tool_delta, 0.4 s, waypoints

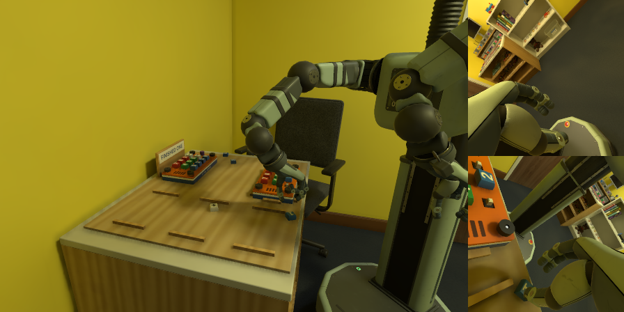R 158 364 682, 1 100 0, 98 -1 19, 33, tips 12 16 105, 20 62 105, 5 61 105, -8 34 56. L 422 282 457, -1 100 0, -100 -1 3, 35, tips 12 -15 104, 20 -63 105, 6 -63 105, -9 -34 56. Base. Camera 433, 0 33 94, 100 0 0

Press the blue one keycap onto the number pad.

R483498510500500495501t500500500i500499500m500500500r500500500 L500500500500500500501t500500500i500500500m500500500r500500500 B500500500
